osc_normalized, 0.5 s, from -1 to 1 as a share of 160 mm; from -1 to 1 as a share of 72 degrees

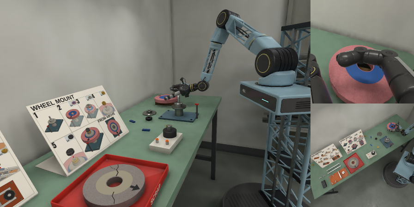R 545 -569 97, 91 -36 -22, -33 -93 18, 152, tips 0 -115 162, 30 -25 119, 0 126 156, -30 118 163. Camera 636 943 439, 2 -96 -27, -100 0 -6

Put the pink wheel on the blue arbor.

[-0.084, -0.054, -0.286, 0.002, -0.007, 0.000, -1.00, 0.000, 0.000, 0.000, 0.000, 0.000, 0.000, 0.000, 0.000, 0.000, 0.000, 0.000, 0.000]
